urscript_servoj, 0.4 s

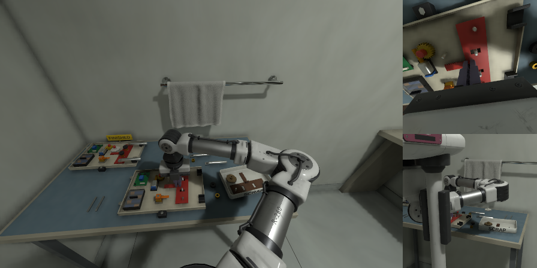R joints 52 97 -84 126 99 -91 73, 619 73 25, 0 -1 -100, 2 -100 1, 3. Torso joints 481. Base. Camera 259 -5 519, 83 -5 -56, -6 -100 0
servoj([0.9148, 1.6967, -1.4649, 2.1938, 1.7349, -1.5893, 1.2692])
rq_move(247)
set_torso([0.481])
set_base([0.000, 0.000, 0.0000])

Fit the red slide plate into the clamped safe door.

servoj([0.9145, 1.6843, -1.4813, 2.1967, 1.7151, -1.5819, 1.2708])
rq_move(214)
